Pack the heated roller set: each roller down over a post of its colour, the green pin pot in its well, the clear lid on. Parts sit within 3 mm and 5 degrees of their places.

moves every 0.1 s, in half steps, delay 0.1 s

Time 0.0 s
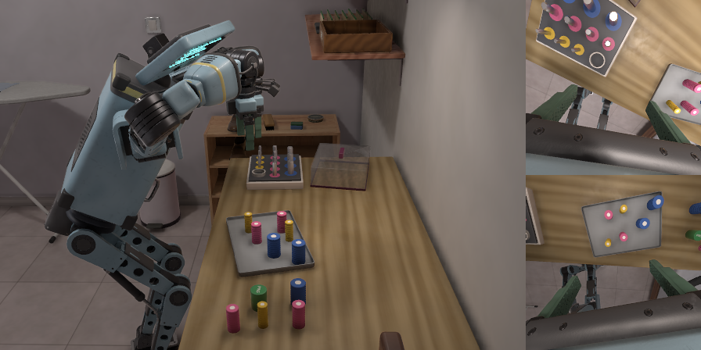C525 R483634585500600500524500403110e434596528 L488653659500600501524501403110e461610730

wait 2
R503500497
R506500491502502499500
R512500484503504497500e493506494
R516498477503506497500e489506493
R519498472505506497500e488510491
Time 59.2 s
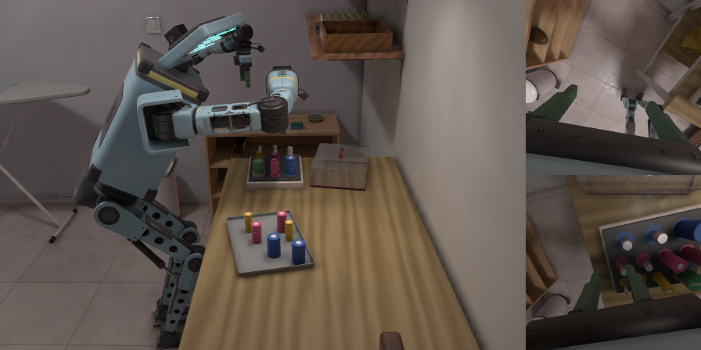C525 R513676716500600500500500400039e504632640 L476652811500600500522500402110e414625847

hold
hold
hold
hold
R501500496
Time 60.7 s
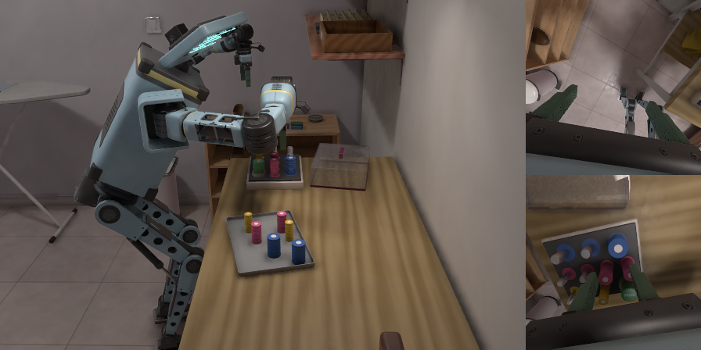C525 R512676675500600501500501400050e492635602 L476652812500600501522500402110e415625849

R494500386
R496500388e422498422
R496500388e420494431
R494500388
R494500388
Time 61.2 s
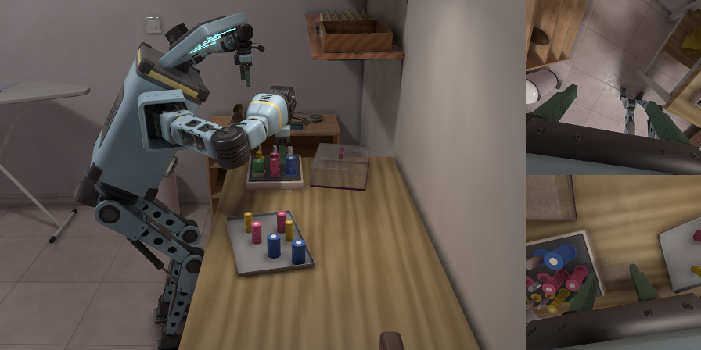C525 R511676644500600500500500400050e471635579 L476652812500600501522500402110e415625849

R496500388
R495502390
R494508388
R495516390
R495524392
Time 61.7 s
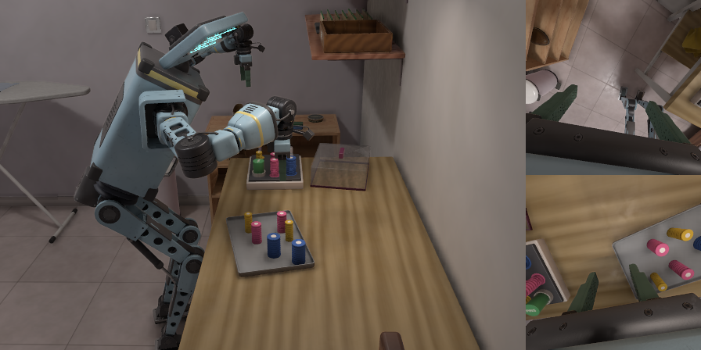C525 R509677613500600500500500400050e449636567 L476652812500600501522500402110e415625849

R496540406
R497552427
R498548456
R500534484
R500518498
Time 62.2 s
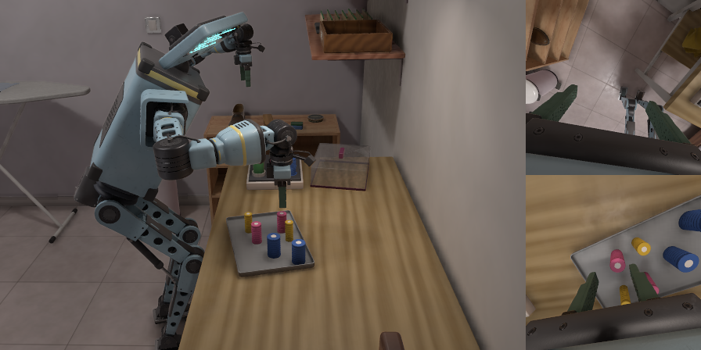C525 R508687591500600500500500400050e436635564 L476652812500600501522501402110e415625848

hold
hold
hold
R499512498
R499528496
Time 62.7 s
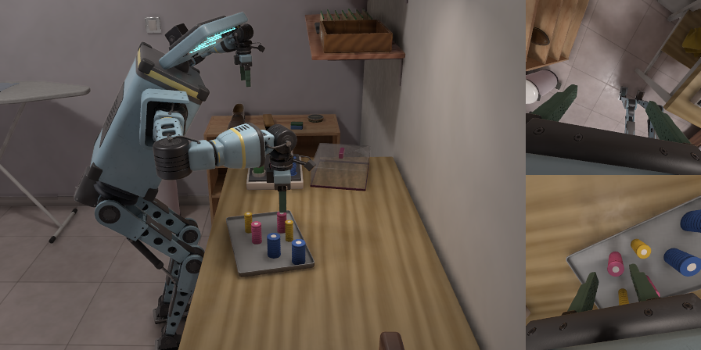C525 R508690590500600500500500400050e436635563 L476652812500600501522501402110e415625848

R499538496
R499542498
R500534500
R500522500
R500510500
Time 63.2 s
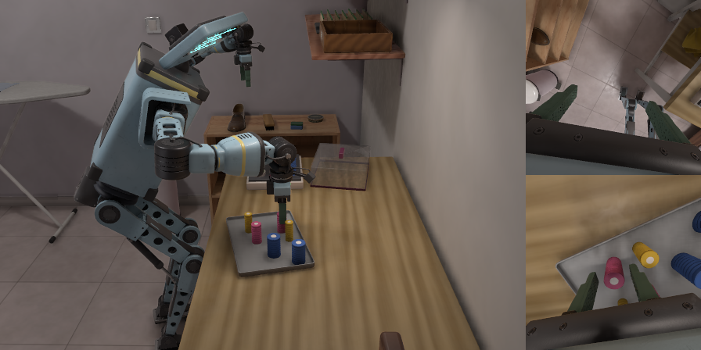C525 R508699590500600500500500400050e436635563 L476652812500600501522501402110e415625848

hold
hold
R500500500500500500460
R500500500500500500460
R500500500500500500460
R500500500500500500471
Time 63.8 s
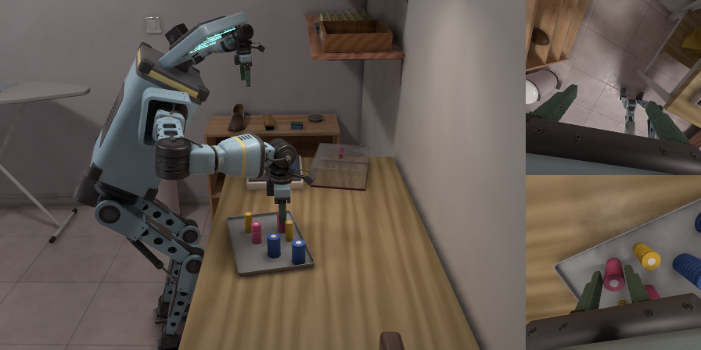C525 R508700590500600500500500400029e436635563 L476652812500600501522501402110e415625848

hold
hold
R500486500
R500460500e498504500
R499432506e499504498
R498410518e506502499
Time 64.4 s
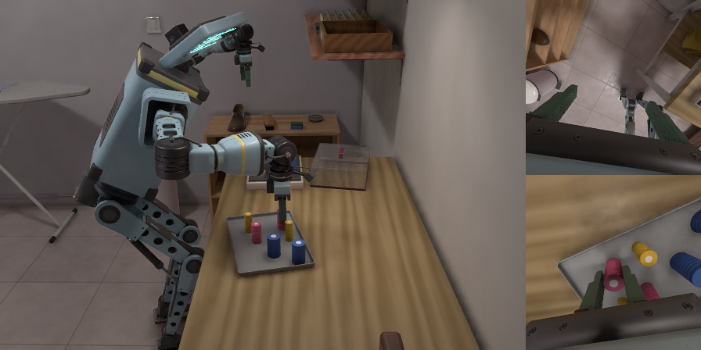C525 R508696590500600500500500400028e436636563 L476652812500600501522501402110e415626848

R499408539
R499422564
R500440584
R499462600
R499482607
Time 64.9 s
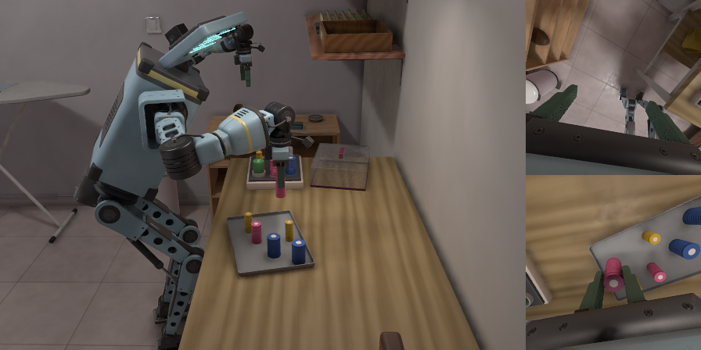C525 R508674603500600500500500400028e442635565 L476652812500600501522501402110e415625848

R499494609
R498498611
R498500611e576496537
R499502609e576494543
R499500609e578492552
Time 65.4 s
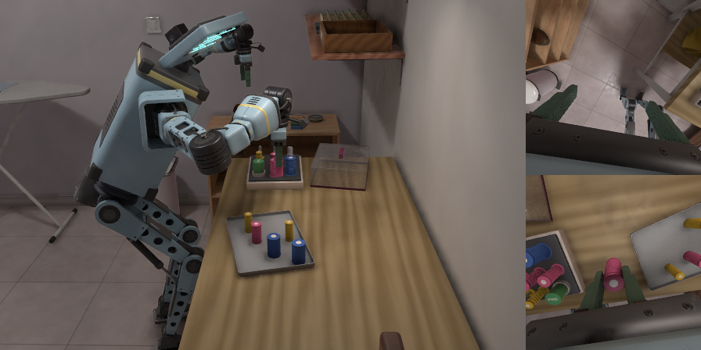C525 R507672633500600499500499400028e462635573 L476652812500600501522501402110e415625848

R498500611
R498500613
R498502611
R499500609
R499500609e564492587
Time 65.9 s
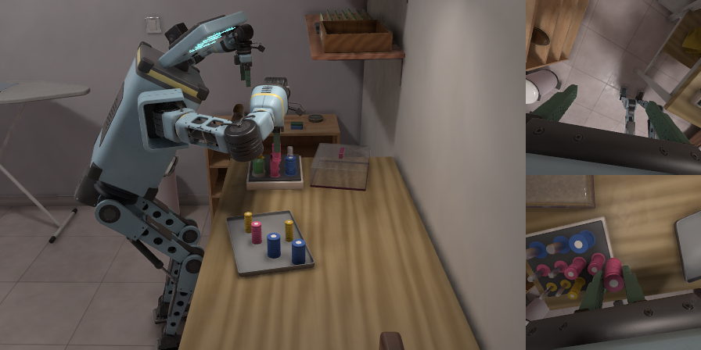C525 R506672663500600499500499400028e484634592 L476652812500600501522501402110e414625849

R499500609e556488592
R498498611e551488598
R498498611
R498502604502500500500
R498504596
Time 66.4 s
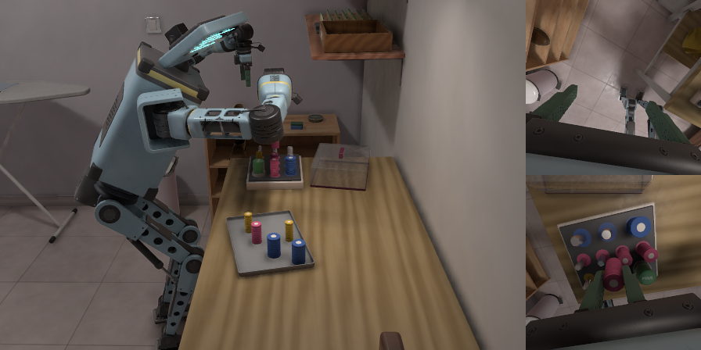C525 R506672694500600499500499400028e500632618 L476652812500600501522501402110e415625848

R498508576
R499512549
R501512523
hold
hold
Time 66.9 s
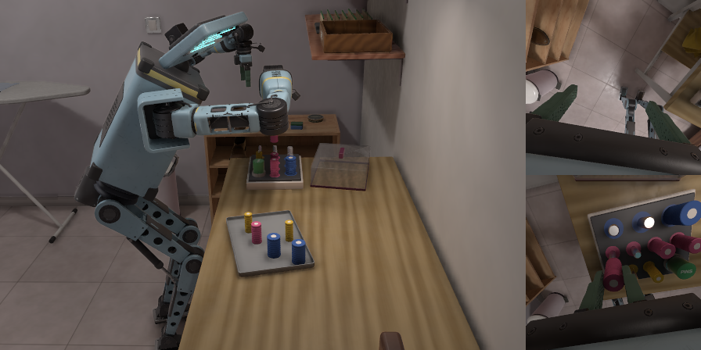C525 R505674711500600500500500400028e503633635 L476652812500600501522501402110e415625849

hold
hold
R502508500
R501518502
R501524502
R500526500
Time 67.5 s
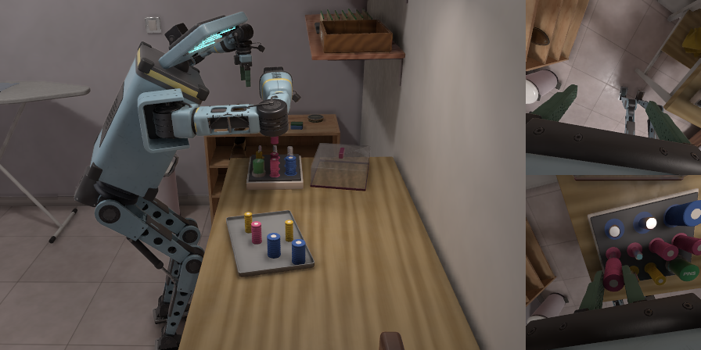C525 R505676711500600500500500400028e504634635 L476652812500600501522501402110e415625849

R500538500
R500546500e500518498
R500548500e499518494
R500540500
R500528500
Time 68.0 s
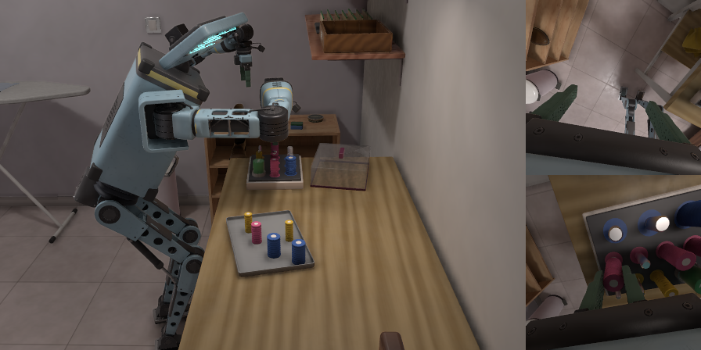C525 R505687711500600500500500400028e504639634 L476652812500600501522501402110e415625848

R500516500500500500511
R500506500
R500502500
hold
R500496500
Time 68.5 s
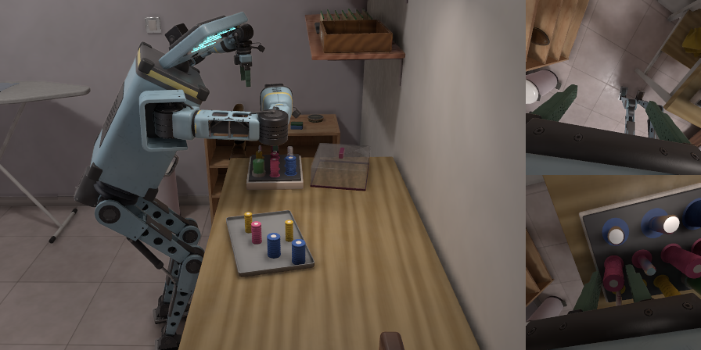C525 R505691711500600500500500400039e503641634 L476652812500600501522501402110e415625849

R500474500
R499452494
R494446466
R487454433500500500505
R483472409
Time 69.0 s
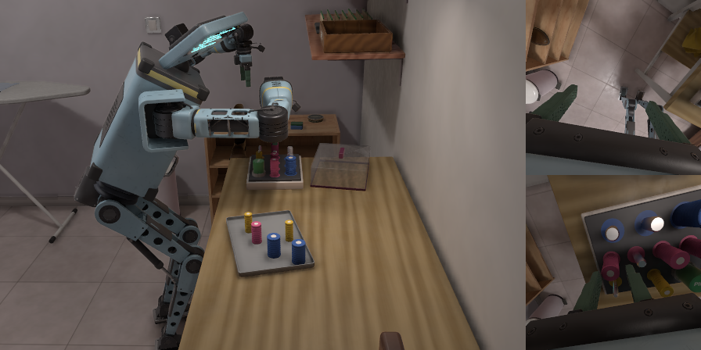C525 R505683708500600500500500400039e503637631 L476652812500600501522500402110e415625849

R481490399e469492404
R480500394e459496396
R480502394
R478500394
R478500394498500500500
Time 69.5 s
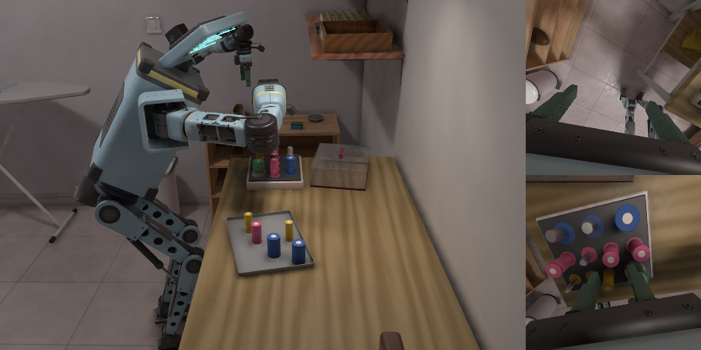C525 R500679681500600501500501400044e494636605 L476652812500600501522500402110e415625849

R480500394
R480500394
R480500394
R480500394
R480500394
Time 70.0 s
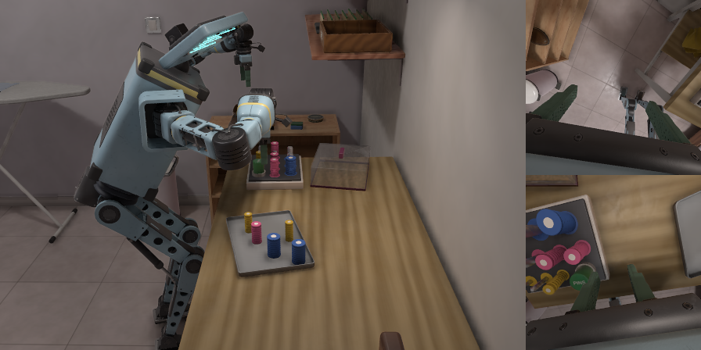C525 R494679652500600500500500400044e471637579 L476652812500600501522500402110e415625849

R480500394
R478500394
R478500394
R480500394e391500474
R480502394e397504486
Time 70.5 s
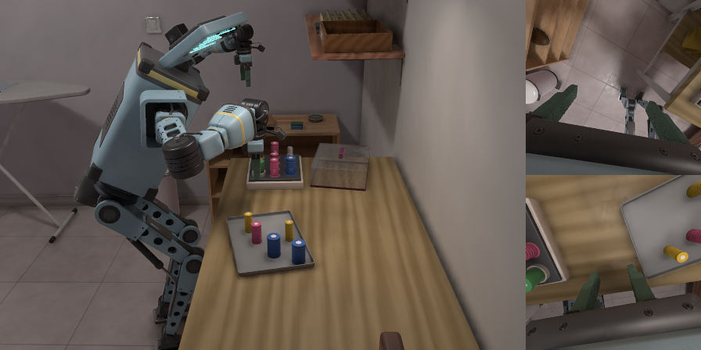C525 R489679623500600501500501400044e439635564 L476652812500600501522500402110e415625849

R480506394
R479514398
R482528411
R486540429
R492540457
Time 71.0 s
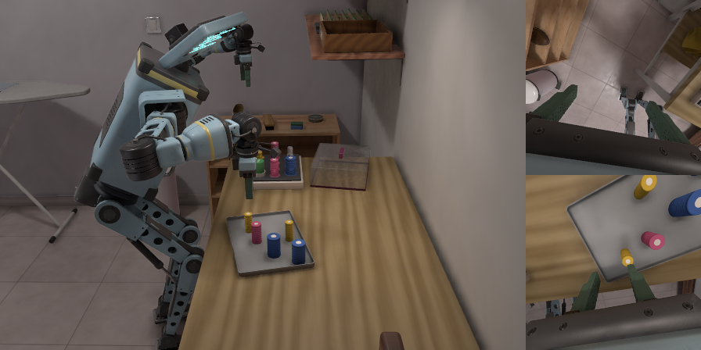C525 R484683595500600501500501400044e414634562 L476652812500600501522500402110e415625849

R498530483e491502502
R500516498e500506500
R500504500498500500500
hold
hold
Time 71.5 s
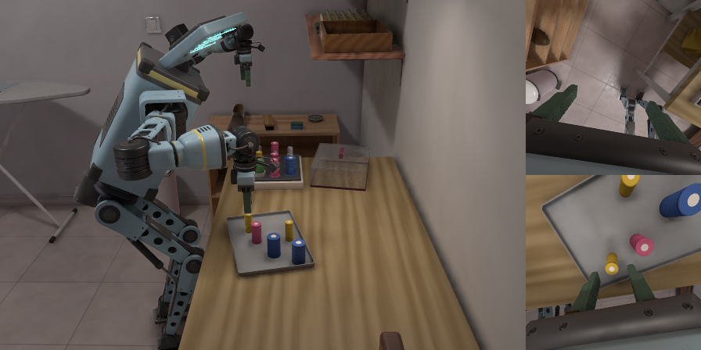C525 R483689590500600500500500400044e410635563 L476652812501600501522501402110e415625848

R501514504
R502528509
R501538506
R502542500
R500534500
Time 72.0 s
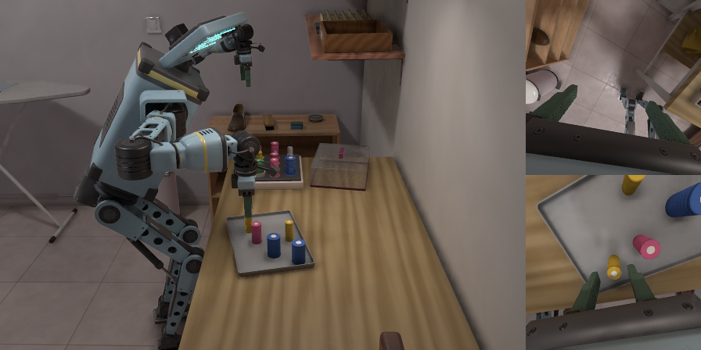C525 R483695591500600500500500400044e411634563 L476652812500600501522501402110e415625848

R500522500
hold
hold
R500500500500500500460
R500500500500500500460
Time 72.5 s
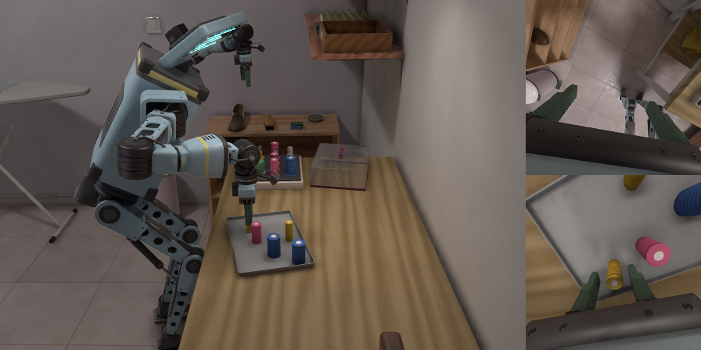C525 R483700591500600500500500400044e411634563 L476652812500600501522501402110e415625848

R500500500500500500460
R500500500500500500471
hold
hold
R500496500
R500474500e496506501
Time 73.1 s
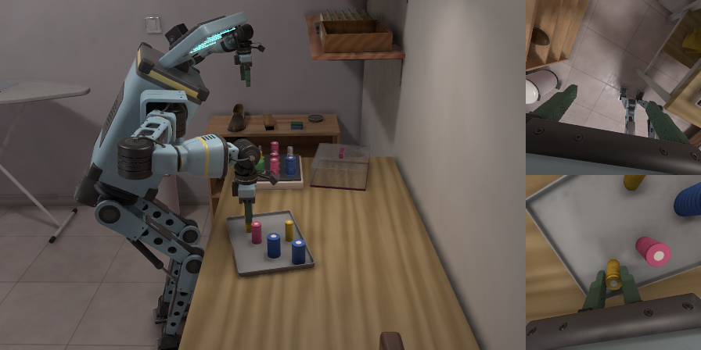C525 R483700591500600500500500400022e411634563 L476652812500600501522501402110e415625848

R500446502e496506501
R499420512e500506498
R502406525e519500498
R504414550e542500498
R504432577
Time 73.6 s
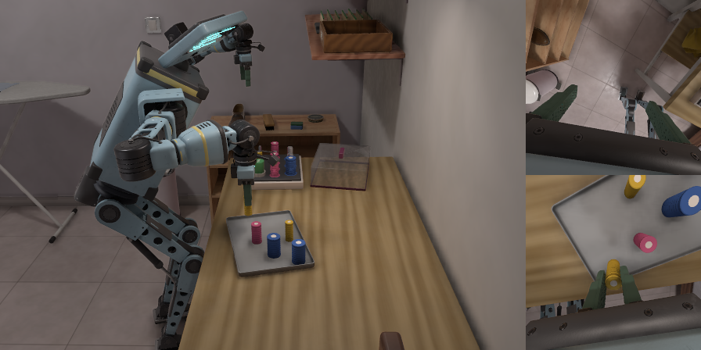C525 R483683593501600500500500400022e412635563 L476652812501600501522501402110e414625849

R508450595
R508474605
R509490609
R510498611502500500500
R510500611
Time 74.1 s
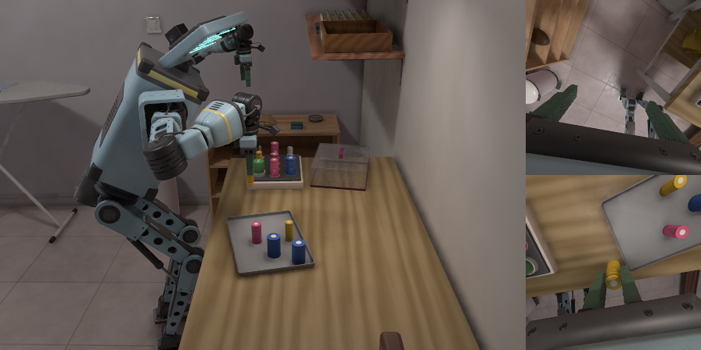C525 R485672619500600499500499400022e434634563 L476652812500600501522501402110e415625848

R508500611
R508500611e621498554 Le498500500
R508500611
R508498611
R509500609502500500500
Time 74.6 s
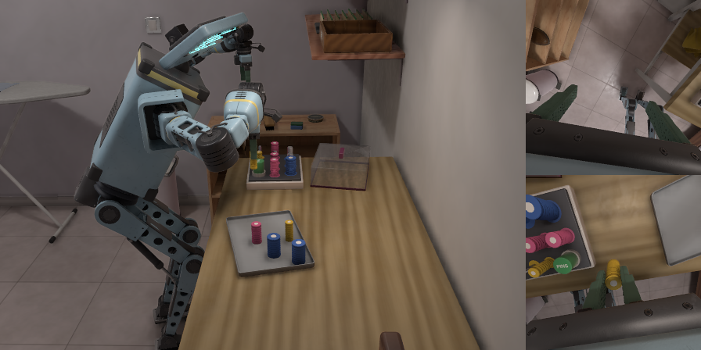C525 R487672649500600499500499400022e468634577 L476652812500600501522501402110e415625848

R509502609
R507500611
R507500611e571486605
R509500609
R509500609
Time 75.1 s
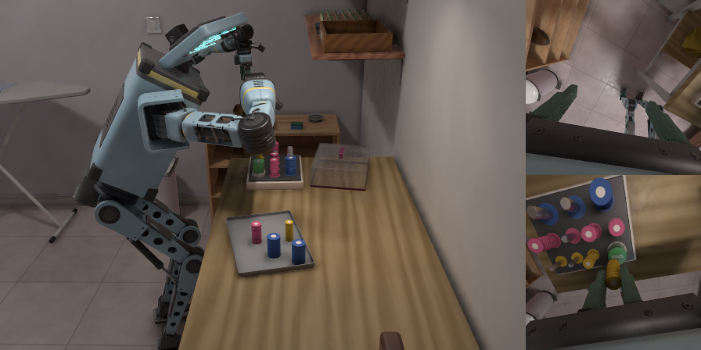C525 R489672679500600499500499400022e493633604 L476652812500600501522501402110e415625848

R507500607
R506500602
R507504590502500500500
R506510561
R502512533
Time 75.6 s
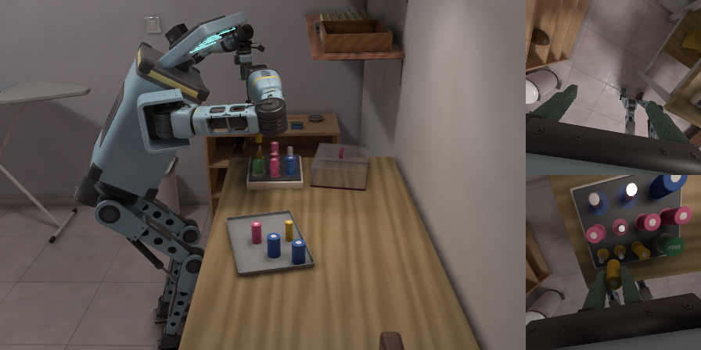C525 R491672708500600499500499400022e503631633 L476652812500600501522501402110e414625848

R501508513
hold
R500500500
hold
R500502500
R502510500
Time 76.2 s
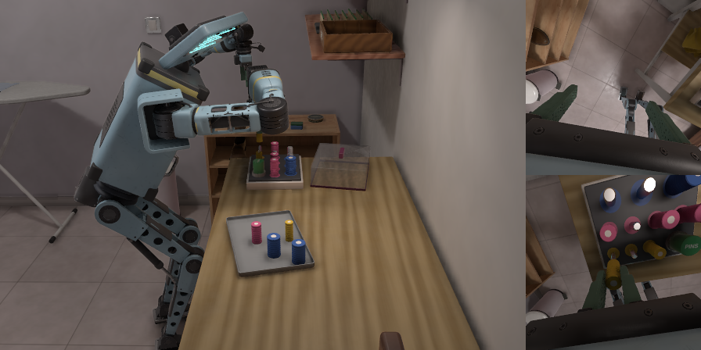C525 R491674712500600500500500400022e504632637 L476652812500600501522501402110e414625848

R502520500
R502524500
R500528500
R500536500e500516500
R500546500e499518494
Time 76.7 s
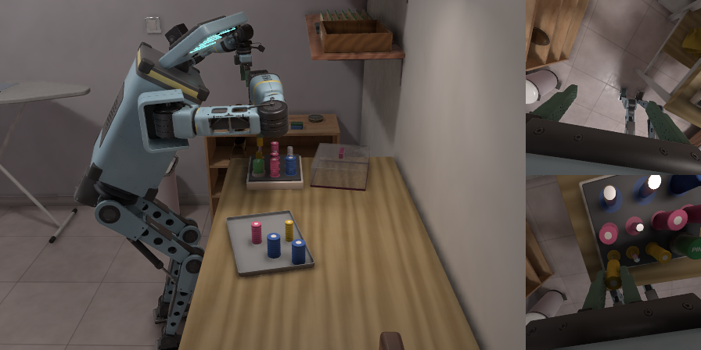C525 R491679712500600500500500400022e504635637 L476652812500600501522501402110e414625848

R500548500
R500542500
R500530500
R500514500500500500511
hold
